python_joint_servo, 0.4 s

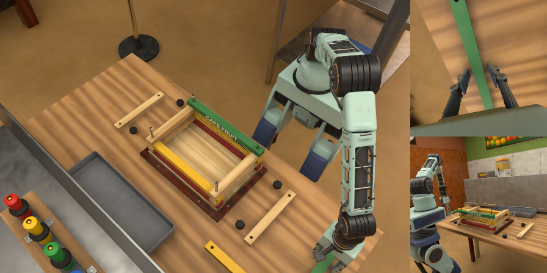R joints -35 55 10 88 -13 39 52, 444 371 25, 0 0 -100, -1 -100 0, 52. Torso joints 401. Base. Camera 940 347 1154, -42 -40 -81, -68 73 -1
arm.servo_j([-0.611, 0.954, 0.175, 1.531, -0.231, 0.673, 0.905])
arm.gripper.move(0.052)
torso.move(0.401)
base.move(0.000, 0.000, 0.000)

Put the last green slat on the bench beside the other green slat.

arm.servo_j([-0.603, 0.907, 0.181, 1.540, -0.219, 0.719, 0.901])
